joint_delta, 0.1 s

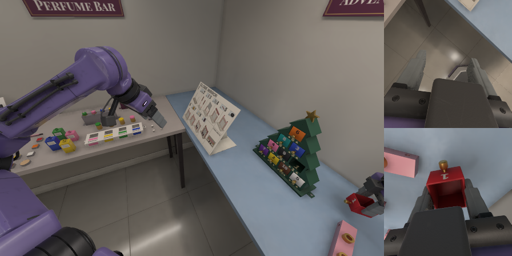R joints 109 58 59 70 -46 -96 -51, 573 -460 941, 0 0 -100, 100 -3 0, 53. L joints 155 77 63 120 -38 -110 64, 439 299 1200, 45 -12 -88, -25 -97 0, 72. Torso joints 740. Base. Camera 130 33 1468, 72 30 -62, 38 -93 0

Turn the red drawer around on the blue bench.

R468501522493483512312498 L500501500500499501500500 B500500500
